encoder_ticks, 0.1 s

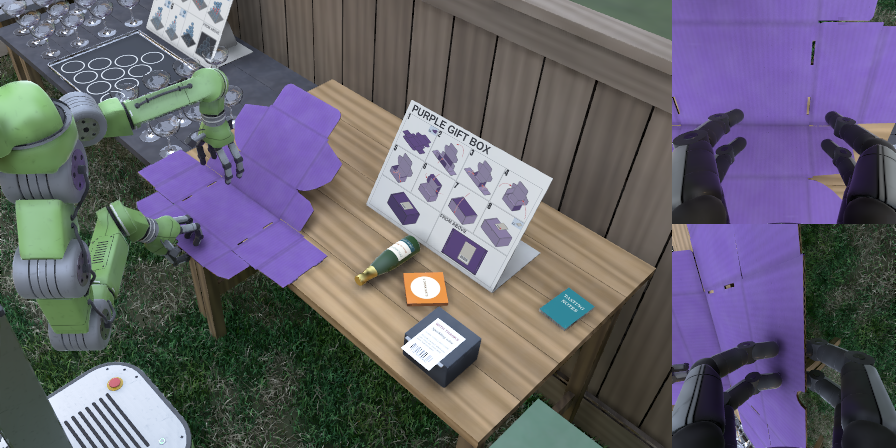R joints -48 -33 27 100 -12 -79 -101, 403 -31 778, 67 -2 -74, -74 2 -67, 7, tips 18 -12 128, 18 11 131, -18 12 131, -18 -10 126. L joints -13 13 62 21 39 -117 -37, 582 80 863, -1 0 -100, -1 100 0, 91, tips 18 54 147, 18 -53 147, -18 -54 147, -18 54 146. Torso joints 711. Base. Camera -180 -1188 2033, 49 53 -69, 73 -68 0
1499,1667,2350,3182,1912,1154,895,7,18,-12,128,18,11,131,-18,12,131,-18,-10,126,1898,2193,2752,2282,2497,712,1632,91,18,54,147,18,-53,147,-18,-54,147,-18,54,146,711,0,0,2048

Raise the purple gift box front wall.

1500,1669,2352,3181,1918,1149,896,10,18,-14,128,18,13,130,-18,13,130,-18,-13,127,1882,2204,2678,2292,2455,797,1610,91,18,54,147,18,-54,147,-18,-54,147,-18,54,147,711,0,0,2048
